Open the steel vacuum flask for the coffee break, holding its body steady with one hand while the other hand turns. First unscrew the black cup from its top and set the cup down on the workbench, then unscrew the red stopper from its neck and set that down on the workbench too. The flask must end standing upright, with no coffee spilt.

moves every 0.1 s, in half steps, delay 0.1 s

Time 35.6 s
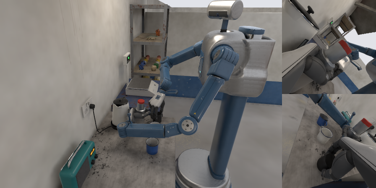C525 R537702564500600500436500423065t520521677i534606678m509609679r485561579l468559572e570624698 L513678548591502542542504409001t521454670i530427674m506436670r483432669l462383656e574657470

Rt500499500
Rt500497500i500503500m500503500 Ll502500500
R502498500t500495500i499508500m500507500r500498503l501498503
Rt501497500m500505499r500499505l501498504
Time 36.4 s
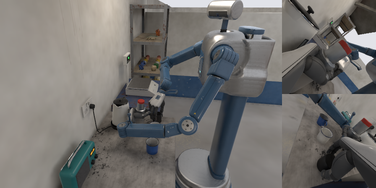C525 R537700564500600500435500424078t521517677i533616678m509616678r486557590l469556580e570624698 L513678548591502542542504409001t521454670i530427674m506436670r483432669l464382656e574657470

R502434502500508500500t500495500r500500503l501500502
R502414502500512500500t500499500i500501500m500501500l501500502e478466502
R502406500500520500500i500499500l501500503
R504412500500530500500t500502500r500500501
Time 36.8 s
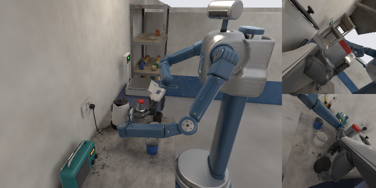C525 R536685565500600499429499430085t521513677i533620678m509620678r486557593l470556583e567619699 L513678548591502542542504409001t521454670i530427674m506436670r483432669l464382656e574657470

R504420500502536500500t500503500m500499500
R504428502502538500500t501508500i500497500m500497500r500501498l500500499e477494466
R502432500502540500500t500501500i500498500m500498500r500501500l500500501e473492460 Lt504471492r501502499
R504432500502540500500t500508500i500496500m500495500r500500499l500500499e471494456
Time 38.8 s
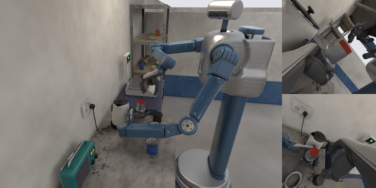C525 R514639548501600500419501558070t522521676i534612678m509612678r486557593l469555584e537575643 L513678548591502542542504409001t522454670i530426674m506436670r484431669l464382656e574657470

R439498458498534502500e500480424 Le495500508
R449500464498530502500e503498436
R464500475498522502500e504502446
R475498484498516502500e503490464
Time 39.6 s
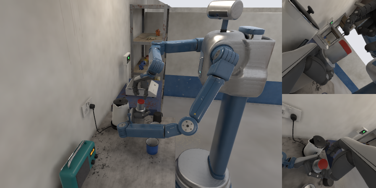C525 R500640539501600500436501577070t522521676i534612678m509612678r486557593l469555584e538571627 L513678548591503542542504409001t522454670i530426674m506436670r484431669l464382656e574657470

R502498502
R504510502t500501500
R506532502t500507500i500497500m500497500r500500499l501500499
R506548504t500502500i500499500m500499500r500500501l501500500
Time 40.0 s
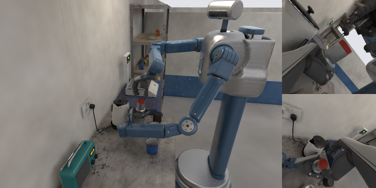C525 R501643539500600500436500577067t522523676i534611678m509611678r486557593l470555584e538572627 L513678548591502542542504409001t522454670i530426674m506436670r484431669l464382656e574657470

R506548502t500503500i500496500m500496500 Lt504471492r500503499l500499500
R504532502t500505500i500493500m500494500r500500501l500500501
Rt500509500i500490500m500491500
R502500502t500510500i500490500m500490500 Lt504471491l497500500
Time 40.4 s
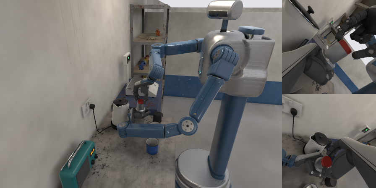C525 R501650539500600500436500577050t522531676i534602678m509603678r486557594l470555585e538577627 L513678548591502542542504409001t523454671i530426674m506436670r484432669l464381656e574657470

Rt500509500i500490500m500489500
Rt500499500i500497500m500493500
Rt501522494i499490497m500492496r500500497l500500498
Rt504544485i497480494m499483492r500500496l501500496 Ll500501500
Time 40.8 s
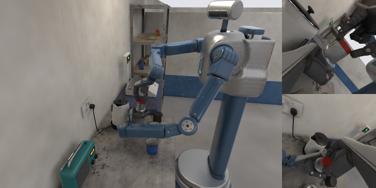C525 R501650539500600500436500577045t522531677i534598678m509597678r486557594l470555584e538577627 L513678548591502542542504409001t523454670i530426674m506436670r484432669l461382656e574657470

Rt506557476i497474491m499477489r500500496l501501496
Rt506554478i496473491m499476490r500500496l501501496
Rt506555477i496470490m500473489r500500496l501501496
Rr500500496
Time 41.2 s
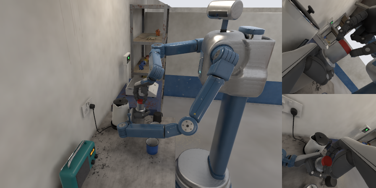C525 R501650539500600500436500577042t522534676i534598678m509598677r486557587l470557578e538577627 L513679548591502542541504409001t524454670i530426674m506436670r484432669l461383656e574657470

Rt506555477r500501496l500501497
Rr499501496l500501497
R504498502500496500500
R504498502500482500500r499501497l500501497
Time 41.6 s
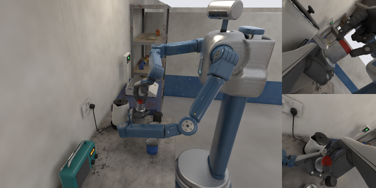C525 R501650539500600500436500577042t522534676i534598678m509598677r486558583l470558575e538577627 L513679548591502542542504409001t524454670i530426674m506436670r484432669l461383656e574657470

R504496502500464500500e496480524
R502496504500450500500r500502498l500501498 Le491500509
R502498504500442502500e496506556
R504496502498438502500t496556476m499477490r500502498e499534568
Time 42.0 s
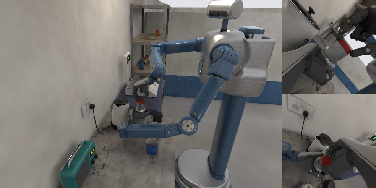C525 R501650539500600501416500555041t534534676i533599678m508594677r486559581l469559573e537575635 L513678548590502543543505410001t524454670i530426674m506436670r484432669l461383656e575657469

R504496500498434500500e503546572
R502496500498432500500t487555477i498468490m500480491r499502499e508552576
R504496500498432502500
R504496500496438502500t485555477
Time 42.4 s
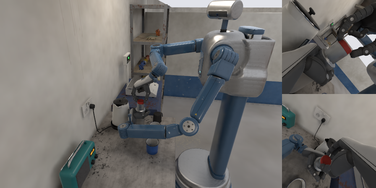C525 R501650539500600501400500508042t526535676i535599678m507597677r485561580l469559572e538582648 L513678548590502544544505410001t524454670i530426674m506436670r484432669l461383656e575657469

R504498502496448500500m501477490
R502498506496470500500t500554477i495470490m500473488
hold
Rt508553478i495472491m499470488
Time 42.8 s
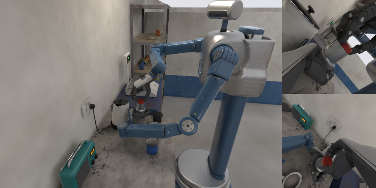C525 R501650539499600500401499489042t515536675i535597678m509600678r485561580l469559572e539582656 L513679548591502542542503409001t524454670i530426674m506436670r484433669l461383656e574657469

R502496504500500498500 Lt501471491r500503499l500501500
Rt510553478
hold
Lr501501500l500501500
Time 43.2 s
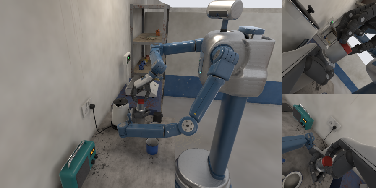C525 R501650539500600500401500489042t515536676i536597678m510600678r485561580l469559572e539582656 L513679548591502542541503409001t524454670i530426674m506436670r483433669l461384656e574657470

R502498504500492500500t505528492i497485496m499484495
R502496504500472500500t499500500i499500500m500499500
R502498504500448498500t499500500i500499500
R502498504498428498500t505506501i498498500m500499500r501496514l501496512e511490567
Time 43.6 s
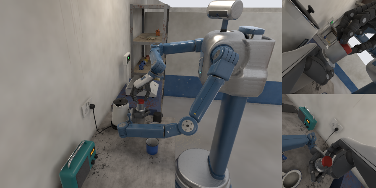C525 R501650539500600501404500471046t516533676i536599678m509601678r485561580l469559572e539581661 L513679548591502542542504409001t523454670i530426674m506436670r484432670l461384656e574657470

R502498506498420498500t506516498i497494499m499495499r501496512l501497511
R502498506498424500500t506529494i497487497m499489497r500498506l501499505e510478553
R502498504496430500500t503540487i497479494m499482494r500501496l501501497e507468540
R502498502496434498500i497478494m500482494r500500496
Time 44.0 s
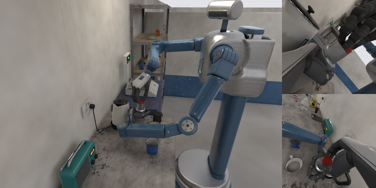C525 R501650539499600502432501426043t521536677i535600679m508600678r486558589l470556580e541575671 L513679548591502542542504409001t523454670i530426674m506436670r484432670l461384656e574657470

R502498502496440498500t501536489i497479495m500483495r500501496l501501497
R502498502498444498500t502534490i497480495m500484495r500501496l501501497
R502498504498444498500t502532491i497482495m500485495r500501496l500501497
R502498502498444498500t502529492i497483496r499501496l500501497
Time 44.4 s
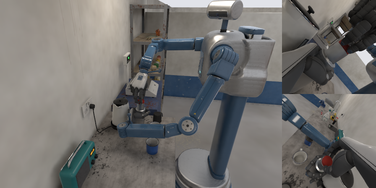C525 R501650540499600502468501405043t519536677i535599679m508601678r486558584l470558576e541573673 L513679548591502542542504409001t523454670i530426674m506436670r484432670l461384656e574657470

R502498502496442498500t501528493i497484496m500486496r499501496l500501497e499536484
R502498502498442498500t501527493m500487496e496532472 Lr500503498l500501500
R502498500498440498500t501526493i498485496r500502498l500501498
R502498500498434498500t501525494
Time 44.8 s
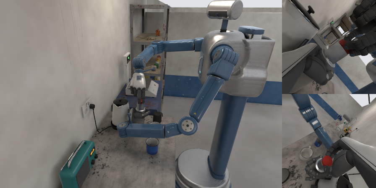C525 R501649540499600501514501401043t517536677i535599679m508601678r486560580l469559573e541578668 L513679548591502542542504409001t523454670i530426674m506436670r484433669l461385656e574656470

R502498500498430498500m500487496e491540432
R502498500500422496500t502524494i497486497
R504498500500414496500
R504498498500414496500t501513498i499492499m500493498e491508382
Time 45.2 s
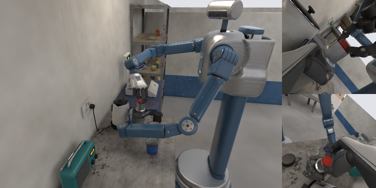C525 R501649540499600500558501419043t517536676i535599679m508602679r486561580l469559572e539584654 L513679548591502542542504409001t523454670i530426674m506436670r484433668l461385656e574657469

R506498498500422498500t500501500i500499500m500499500
R506498500502442498500t500499500i500500499m500500499
R506500502502466498500i500501500m500501500
Rt500500499i500501500m500501500
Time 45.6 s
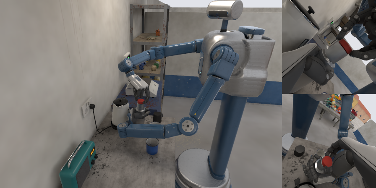C525 R501649539499600499586500449047t517533677i535600679m508603679r486561580l469559572e538583639 L513678548591502542542504409001t523454670i530426674m506436670r484433669l461385656e574657469

R504500504502500498500i500501500m500501500 Lr500501500l500501500
R504498502500512498500t500497500i500504500m500505500
R504498500500526500500t502492500i499507499m500508499r500500504l501498505
R502498500500548500500t504489500i499507499m501507499r500498505l500498504e502506550
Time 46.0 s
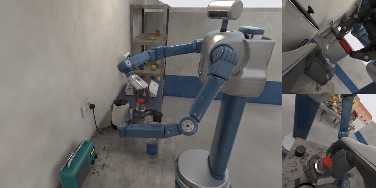C525 R501649539500600500582500443055t517530676i535605679m508608679r486560581l469559573e538584641 L513679548591502542542504409001t523454670i530426674m506436670r484432669l461386656e574657470

R502498502500572500500t504493500m501503499r500497510l501497508
R502496504498584500500t502498500m500499500r500499506l500499505e507498598
R504496504496584500500t501501500i499500500m500498500r500500505l500500504
R502494502496580502500m500498500r500500503l501500502e508468582
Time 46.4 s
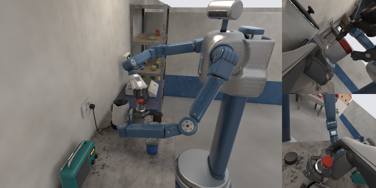C525 R501650539500600502542501409065t521523676i534609678m509610678r486558590l469556581e539583658 L513678548591502542542504409001t523454670i530426674m506436670r484432669l461386656e574657470

R504496502496574502500r500500503l501500502e507456568
R504494500496564502500r500499502l501500502
R504496500494556500500r500499502l500500502e505456536
R502496502496554502500l500499502
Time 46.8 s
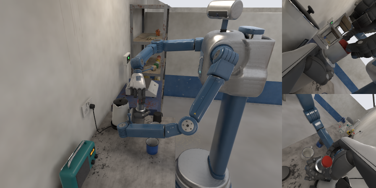C525 R501650539501600501496501400064t521524676i533609678m509609678r486557593l470556584e540572669 L513678548591502542542504409001t523454670i530426674m506436670r484432669l461386656e574657470

R502496504498554502500
R504496502498552502500e501476512
R504496502498552500500l501500500e503518510 Le491498511
R504498502498552500500e502552506
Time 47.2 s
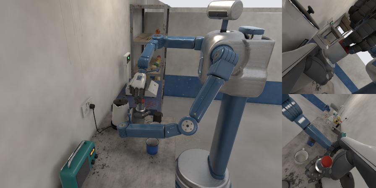C525 R501649539501600500456500410064t521524676i533609678m509609678r486557594l470555585e541566672 L513678548591502542542504409001t523454670i530426674m506436670r484432669l461386656e574657470

R504498502500556502500e504580502
R504500502500568502500e505604488
R502498502500578502500e502590468
R502498500502586502500
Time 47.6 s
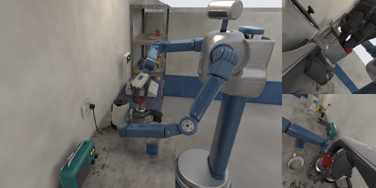C525 R501650539501600499423500436064t521524676i533609678m509609678r486557594l470555585e542583671 L513678548591502542542504409001t523454670i530426674m506436670r484432669l461386656e574657469

R502496498502590502500
R504498500504596502500e485516407
R502498500504604502500
R502498500504608502500t500502500i500498500m500498500
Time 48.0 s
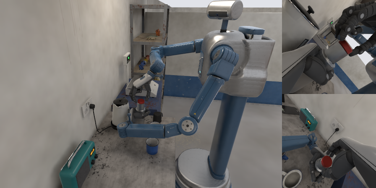C525 R501649539501600498400501498064t521524676i533609678m509609678r486557594l470555585e540588655 L513678548591502542542504409001t523454670i530426674m506436670r484432669l461386656e574657470

R504498500504610500500t500506500i500495500m500494500e500530366
R504498502506606500500t500509500i500492500m500491500e505518371
R504498502506592500500t500510500i500490500m500490500e500474388
R504498502506570500500t500506499i500497500m500497499r500500499l500500499e494436418
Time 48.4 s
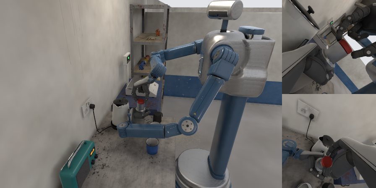C525 R501650539500600498428501569047t521531677i534600678m509600678r486557594l470555585e540592633 L513678548591502542542504409001t523454670i530426674m506436670r484432669l461386656e574657470

R502494504504540500500t502523494i499491497m500491496r500501497l500501497e492436450
Rt505544485i498481494m499481492r500500496l501500496
Rt507552479i497475492m499475490r500500496l501501496
Rr500500496l501501496
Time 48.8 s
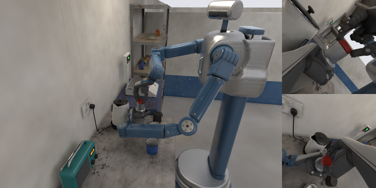C525 R501650539500600499436501577043t521535675i534600677m509599677r486557589l470556580e539584627 L513679548591502541541504409001t523454670i530426674m506436670r484432669l461386656e574657470

Rt507553478i496471491m499472489r500500496l501501497
Rr500501496l500501497
Rt507551479i496472492m499473490r499501496l500501497
Rt506548482i497474493m499476491r499501496l500501497
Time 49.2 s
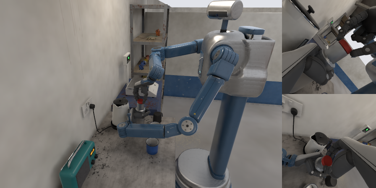C525 R501650539500600499436501577043t521535676i533599677m508599677r486558584l470558576e539584627 L513678548591502541541504409001t523454670i530426674m506436670r484432669l461386656e574657470

Rt506543485i497477494m500478492r499501496l500501497
R502494504502486502500t505538488i498480495m500481493l500501497
R502494502502466502500t504535489i498482495m500483494r500502498l500501498
R502494504500444500500t503532491i498483496m500484495r500502498
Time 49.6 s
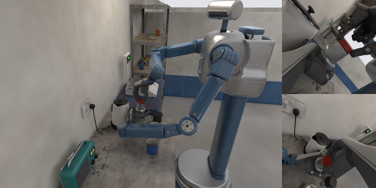C525 R501650539500600500428500570043t522535676i534599678m509599677r486559580l469559573e538583630 L513678548591502541541504409001t523454670i530426674m506436670r484432669l461386656e574657470

R502494504500424500500t502530492i497484496m500485495r500502499
R504494506500410500500t502531491
R504494504498404500500t503534490i498483496m499484494e502500604
R504494504498402500500t503537488i498481495m499482493
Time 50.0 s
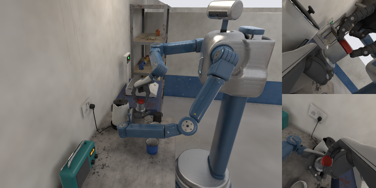C525 R501650539501600501402500519043t522534676i534599678m508598678r486561580l469560572e537578646 L513678548591502542542504409001t523454670i530426674m506436670r484432669l461386656e574657470

R504494504496402500500t504542486i497478494m500480493
R504494502496404500500t504543485m500480492
R504494502496406500500e514488585
R502494502496414500500
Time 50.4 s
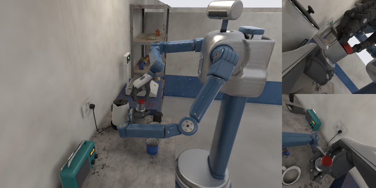C525 R501650539500600502415501447043t522535676i533599678m508598677r486561580l469560572e540577665 L513678548591502542542504409001t523454670i530426674m506436670r484432669l461386656e574657469

R502494504496424498500t503542486m500480493
R502494504496432498500
R502496502494436498500t503540487i498479494m500481493
R502496502494438498500t502538487e503498512
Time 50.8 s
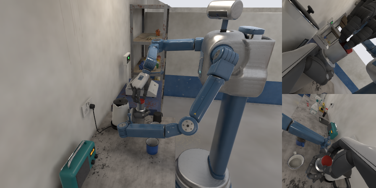C525 R501650540500600502445502417043t522535676i534600678m508598677r486561580l469560572e541574672 L513679548591503542542504409001t523454670i530426674m506436670r484432669l461386656e574657469

R502496502496440498500t502537488i498480494m500482493
R502494500496442500500t502536489i497481495m500482494
R504494500496442498500
R504496500496442498500e499532482
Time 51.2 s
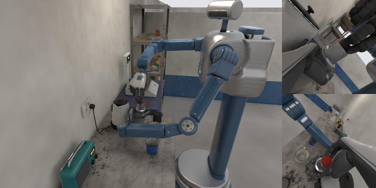C525 R501649540499600502483502401043t522535676i534600678m509599678r486561580l469560572e541576671 L513679548591503542542504409001t523454670i530426674m506436670r484432669l461386656e574657469

R504494500496442498500
R504496500498438498500
R504496500498432498500
R504496500498424498500i498479494m500481493e493534426
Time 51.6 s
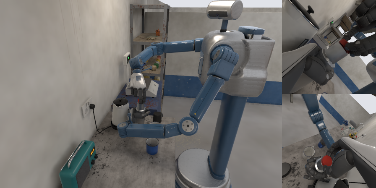C525 R501649539499600501533501406043t521535676i534600678m509599678r486561580l469560572e540582664 L513679548591503542542503409001t523454670i530426674m506436670r484432669l461386656e574657469

R504496500498416496500t502536488
R504496500500412496500t502535490i497480495m500482493
R506496500500418496500t502527493i497484496m500485495r499501499e493502384
R506496500500432498500t501518496i498489497m500490496r500501499
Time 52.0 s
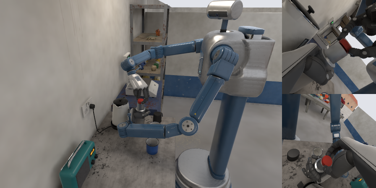C525 R500649539499600500575501434043t521536676i534600678m509600679r486561580l469560572e538584645 L513679548591503542542503409001t523454670i530426674m506436670r484432669l461386656e575657469

R506496502502458498500t500506499i500496499m500496499r500500499
R506496504502480496500t501500500i501500500m500500499r500499500
R504496506502496496500t501500500i500501500
R504498504500506498500i500501500m500501500
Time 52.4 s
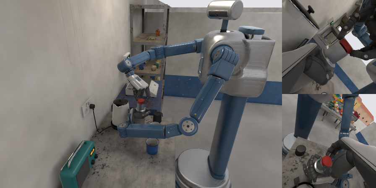C525 R501649539500600500587500451047t521533676i535601678m509601678r486560579l469560572e538583638 L513679548591502542542504409001t523454670i530426674m506436670r484432669l461386656e574657469

R502500502500522500500t500500499i500501500m500501500
R502500502500538500500t500498500i500503500m500503500
R502498504500562500500t501494500i500506500m500506500r500499502l501498503e503506572
R502498504498582500500t501491501i499506500m500507500r500498509l500498505
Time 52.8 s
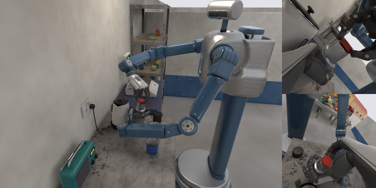C525 R501649539500600501572501430053t521530676i535605678m509605678r486560580l469559573e538584646 L513679548591503542542504409001t523454670i530426674m506436670r484432669l461386656e574657469

R502496506498588500500t501494501r500498508l501497508e510494602
R504496504496582500500r500499504l501498506e508480586
R504494502496576502500m500500499r500500503l500500504e507460574
R504496500496568502500r500500503l500500502
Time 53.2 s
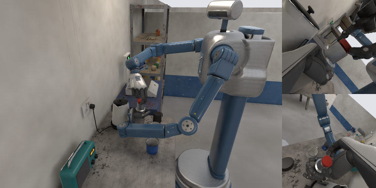C525 R501649539500600502516502401063t522524677i534609678m509609678r486558589l469556581e540579664 L513679548591502542542504409001t523454670i530426674m506436670r484432669l461386656e574657469

R504496500496560502500l501500503e505458540
R504496502496556502500r500500503l501500502
R502494502496556502500r500500503l501500502
R504496504496554502500
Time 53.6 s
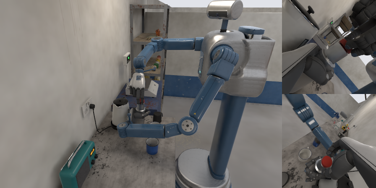C525 R501649539500600500476500403063t522524677i534609678m509609678r486558593l470556584e540568671 L513678548591502542542504409001t523454670i530426674m506436670r484432669l461386656e574657470

R504496502498552502500l500499501e503494508 Le492500507
R506498502500552500500e502538506
R504500502500554500500e502568500
R502498502500560502500e501570490
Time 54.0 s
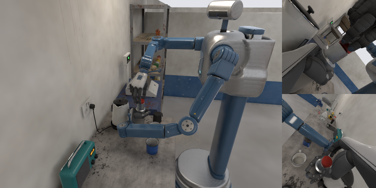C525 R501649539501600500446500416063t522524677i534609678m509609678r486558593l469555585e541572673 L513678548591502542542504409001t523454670i530426674m506436670r484432669l461386656e574657469

R502498502500568502500
R502496500500574502500
R504498500502582502500
R504498500502590502500
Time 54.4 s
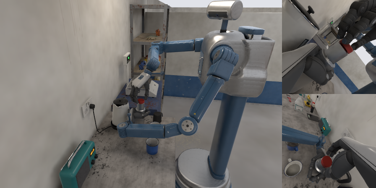C525 R501649539501600498411500454063t522524677i534609678m509609678r486558593l469555585e540580667 L513678548591502542542504409001t523454670i530426674m506436670r484432669l461386656e574657469

R504498500504600502500e486520399
R502498500504606500500t500501500i500499500e487516381
R504498500504610500500t500504500i500495500m500497501
R504498500506610500500t500508500i500492500m500493501
